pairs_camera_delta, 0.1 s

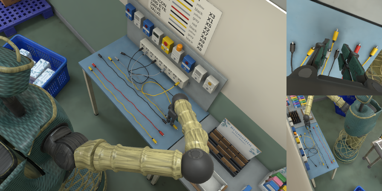R 179 145 1480, -5 50 87, -75 55 -36, 35. Base. Camera 2272, 6 -49 -87

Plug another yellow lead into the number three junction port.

position x=+1 y=+7 z=+7 rotation rx=-0.1 ry=+0.1 rz=-0.3 | base forward=+0 left=+0 turn_left=+0.0
